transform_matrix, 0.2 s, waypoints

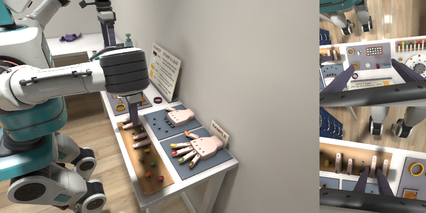R 387 -143 41, 0 0 -100, 5 100 0, 28. L 402 179 269, 0 0 -100, 0 100 0, 128. Base. Camera 214 -725 556, 37 72 -59, 89 -46 0
right matrix: -0.999 0.054 0.001 0.387 0.054 0.999 0.003 -0.143 -0.001 0.003 -1.000 0.041; gripper: 0.028
left matrix: -1.000 -0.001 0.000 0.402 -0.001 1.000 -0.001 0.179 0.000 -0.001 -1.000 0.269; gripper: 0.128
base: 0.000 0.000 0.000

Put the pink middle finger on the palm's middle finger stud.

right matrix: -0.999 0.054 0.002 0.387 0.054 0.999 0.003 -0.143 -0.002 0.003 -1.000 0.027
left matrix: -1.000 -0.001 0.000 0.403 -0.001 1.000 -0.001 0.179 0.000 -0.001 -1.000 0.269
